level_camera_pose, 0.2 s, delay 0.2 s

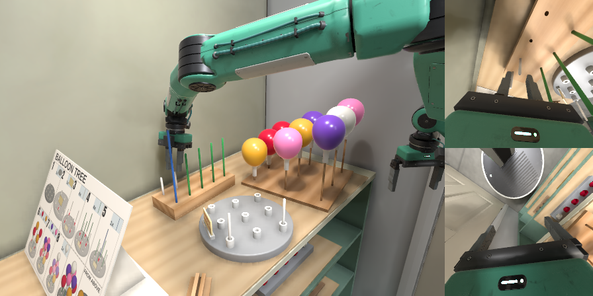R 535 447 709, 0 100 0, -100 0 -1, 110. L -189 433 868, -12 96 -23, 88 0 -47, 33. Base. Camera 569, -2 39 92, 100 5 0
R634612427500600500400500499110 L453608467488596477588500453033 B500500500

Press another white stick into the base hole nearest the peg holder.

L453617467
